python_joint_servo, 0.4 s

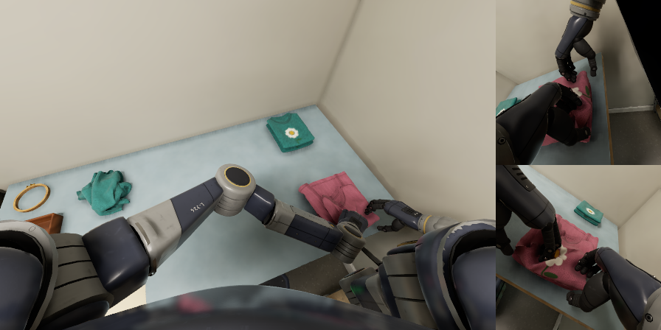R joints 92 17 -23 80 49 -103 -82, 281 -459 67, 1 19 -98, 91 40 9, 45, tips 15 17 124, 21 76 125, 4 77 125, -13 76 122, -28 79 109. L joints -46 59 -92 56 21 -52 84, 238 -353 67, -2 -13 -99, -70 71 -8, 45, tips 15 -17 124, 21 -77 126, 4 -76 125, -12 -75 122, -29 -75 110. Torso joints 683. Base. Head 0 58. Camera 101 -3 729, 53 0 -85, 0 -100 0
right.servo_j([1.599, 0.291, -0.400, 1.399, 0.864, -1.803, -1.436])
right.gripper.move(0.045)
right.move_thumb(0.015, 0.017, 0.124)
right.move_index(0.021, 0.076, 0.125)
right.move_middle(0.004, 0.077, 0.125)
right.move_ring(-0.013, 0.076, 0.122)
right.move_little(-0.028, 0.079, 0.109)
left.servo_j([-0.809, 1.025, -1.602, 0.972, 0.363, -0.916, 1.469])
left.gripper.move(0.045)
left.move_thumb(0.015, -0.017, 0.124)
left.move_index(0.021, -0.077, 0.126)
left.move_middle(0.004, -0.076, 0.125)
left.move_ring(-0.012, -0.075, 0.122)
left.move_little(-0.029, -0.075, 0.110)
torso.move(0.683)
base.move(0.000, 0.000, 0.000)
head.move(-0.001, 1.012)

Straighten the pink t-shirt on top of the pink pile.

right.servo_j([1.588, 0.289, -0.403, 1.402, 0.865, -1.795, -1.426])
right.move_index(0.021, 0.076, 0.126)
right.move_ring(-0.013, 0.077, 0.122)
right.move_little(-0.027, 0.079, 0.109)
left.servo_j([-0.812, 1.029, -1.597, 0.957, 0.370, -0.906, 1.459])
left.move_index(0.021, -0.077, 0.125)
left.move_ring(-0.013, -0.077, 0.122)
left.move_little(-0.028, -0.079, 0.109)
